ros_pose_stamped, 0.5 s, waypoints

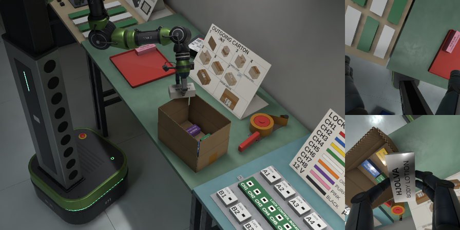R 210 -596 247, 1 2 -100, 62 78 2, 44, tips 0 -30 145, 12 31 147, -12 31 147. L 442 242 198, 21 -13 -97, 1 -99 14, 126, tips 0 103 127, 12 -102 129, -12 -103 129. Base. Camera -947 -1543 1513, 55 47 -69, 66 -75 1
right_pose: {position: {x: 0.2101, y: -0.5960, z: 0.2468}, orientation: {x: 0.331, y: 0.944, z: 0.011, w: 0.002}}
right_gripper: {position: 0.0443}
right_thumb: {thumb_x: 0.0000, thumb_y: -0.0303, thumb_z: 0.1447}
right_index: {index_x: 0.0115, index_y: 0.0310, index_z: 0.1466}
right_middle: {middle_x: -0.0115, middle_y: 0.0313, middle_z: 0.1465}
left_pose: {position: {x: 0.4419, y: 0.2420, z: 0.1980}, orientation: {x: 0.992, y: 0.014, z: 0.104, w: 0.069}}
left_gripper: {position: 0.1261}
left_thumb: {thumb_x: 0.0000, thumb_y: 0.1030, thumb_z: 0.1270}
left_index: {index_x: 0.0115, index_y: -0.1021, index_z: 0.1289}
left_middle: {middle_x: -0.0115, middle_y: -0.1026, middle_z: 0.1286}
base: {forward: 0.0000, left: 0.0000, turn_left: 0.000}

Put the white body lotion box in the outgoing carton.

right_pose: {position: {x: 0.1695, y: -0.6577, z: 0.2449}, orientation: {x: 0.075, y: 0.997, z: 0.001, w: -0.001}}
right_gripper: {position: 0.0297}
right_thumb: {thumb_x: 0.0000, thumb_y: -0.0123, thumb_z: 0.1401}
right_index: {index_x: 0.0115, index_y: 0.0163, index_z: 0.1434}
right_middle: {middle_x: -0.0115, middle_y: 0.0166, middle_z: 0.1434}
left_pose: {position: {x: 0.4420, y: 0.2421, z: 0.1977}, orientation: {x: 0.992, y: 0.014, z: 0.104, w: 0.069}}
left_thumb: {thumb_x: 0.0000, thumb_y: 0.1031, thumb_z: 0.1271}
left_index: {index_x: 0.0115, index_y: -0.1024, index_z: 0.1287}
left_middle: {middle_x: -0.0115, middle_y: -0.1029, middle_z: 0.1288}
base: {forward: 0.0000, left: 0.0001, turn_left: 0.000}
